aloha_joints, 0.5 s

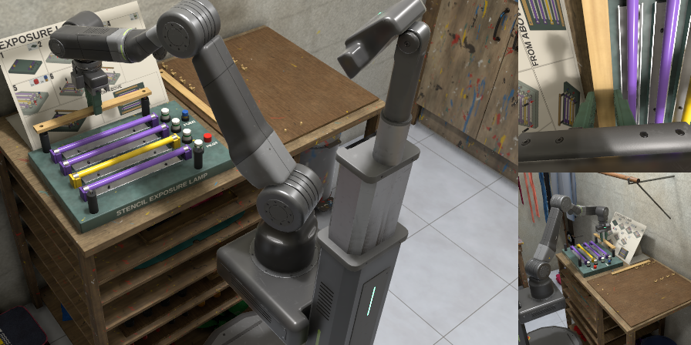R joints -24 43 61 0 76 -64, 631 181 122, 0 0 -100, -100 4 0, 25. Torso joints 354. Base. Camera -704 769 1135, 57 -50 -65, -63 -78 5
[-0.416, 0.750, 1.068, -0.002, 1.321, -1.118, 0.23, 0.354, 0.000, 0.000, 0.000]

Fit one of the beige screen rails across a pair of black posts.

[-0.411, 0.748, 1.071, -0.002, 1.320, -1.121, 0.00, 0.354, 0.000, 0.000, 0.000]
